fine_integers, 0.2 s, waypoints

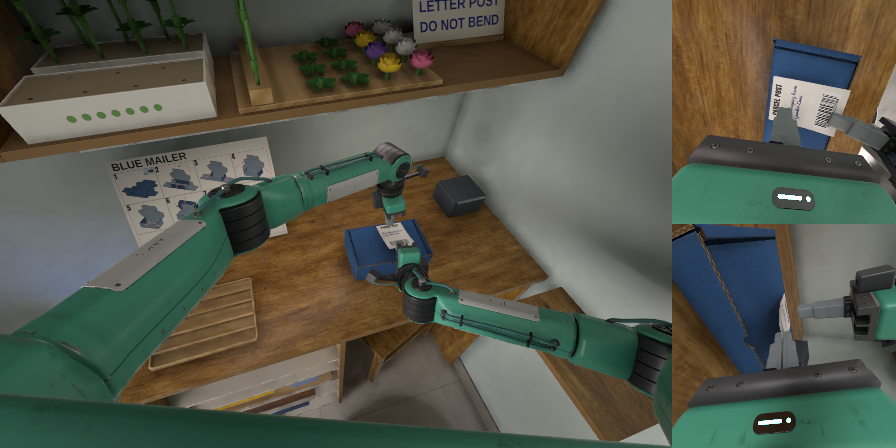R 614 -134 103, 92 8 -37, 37 10 93, 0. L 693 -109 115, 2 -12 -99, -97 -25 1, 0. Base. Camera 135 3 743, 65 4 -76, 7 -100 0
61398,-13385,10340,13727,15967,10129,17,69259,-10931,11534,24191,-18704,1355,0,0,0,0

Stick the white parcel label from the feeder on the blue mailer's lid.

61075,-13449,9179,13574,15545,10420,0,69456,-11900,9097,24230,-18710,1457,14,-5,-3,1
